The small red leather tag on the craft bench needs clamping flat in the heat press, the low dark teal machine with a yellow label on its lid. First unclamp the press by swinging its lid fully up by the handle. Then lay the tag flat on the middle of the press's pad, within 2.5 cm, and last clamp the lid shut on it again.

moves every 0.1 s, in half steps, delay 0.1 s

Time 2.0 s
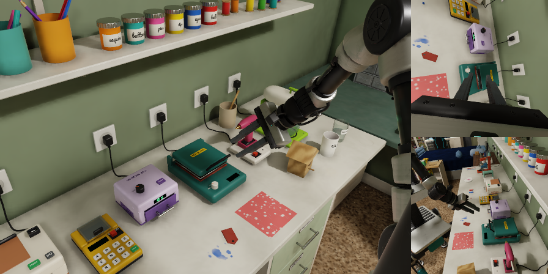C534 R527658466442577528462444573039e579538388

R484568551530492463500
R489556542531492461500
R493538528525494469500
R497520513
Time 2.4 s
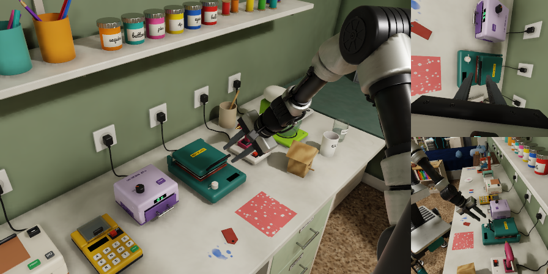C534 R525669474458582539445442560039e574544392

hold
hold
hold
R497504503
R485522516
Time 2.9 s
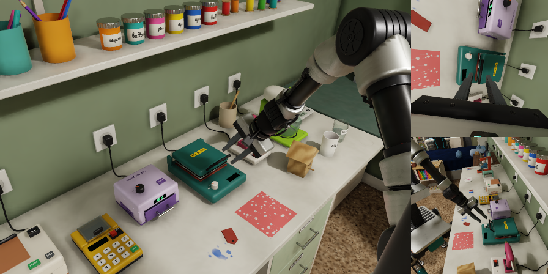C534 R525670474460582541443443559039e574544392

R469546529
R461566536
R461570538
R469558532
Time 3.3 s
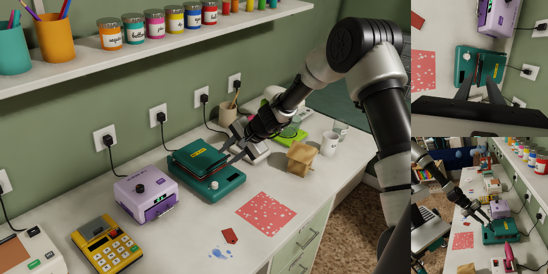C534 R520678479460582541443443559039e570553398

R477544525
R487524513
hold
R499502502
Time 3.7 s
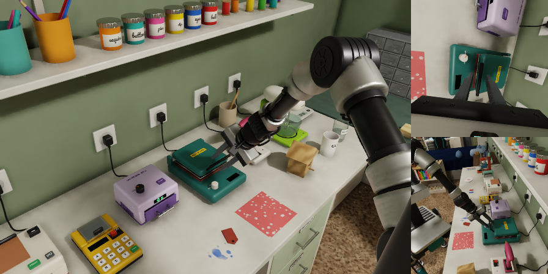C534 R516685483460582541443443559039e567559402

R500500500500500500469
hold
hold
hold
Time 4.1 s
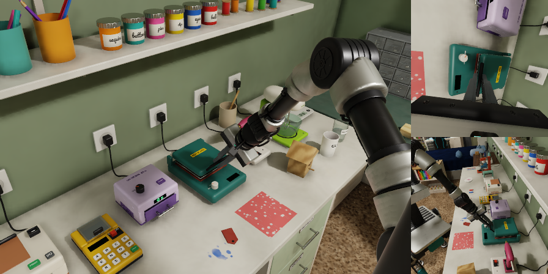C534 R516685483460582541443443559010e567559402

R500500500500500500496
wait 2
R497486503
R494470508
R485442516502502501500
R476418527505502504500
